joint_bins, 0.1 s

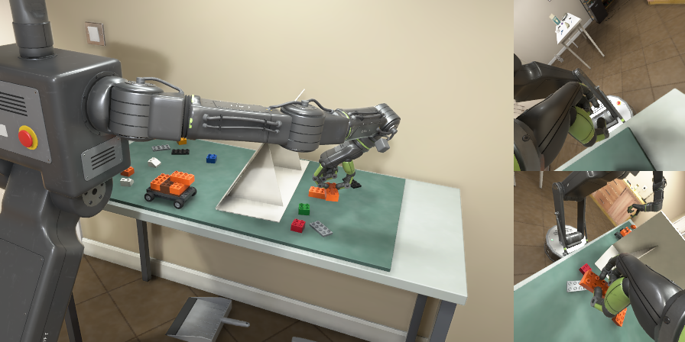R joints 77 56 -83 35 116 -108 -132, 437 -507 133, -1 0 -100, -40 91 0, 8, tips 17 32 107, 18 63 107, 6 45 62, -10 43 55, -22 42 51. L joints 54 63 -84 122 94 -95 -121, 219 267 52, 0 0 -100, 100 0 0, 11, tips 17 -28 106, 18 -65 107, 6 -43 74, -10 -41 66, -21 -39 60. Torso joints 458. Base. Camera -565 -753 693, 81 38 -45, 44 -90 4

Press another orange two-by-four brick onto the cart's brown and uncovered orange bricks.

128 127 128 126 128 128 127 0 128 128 128 128 128 128 128 128 128 128 128 128 128 128 128 128 127 128 128 128 128 129 30 128 128 128 128 128 128 128 128 128 128 128 128 128 128 128 128 133 140 117
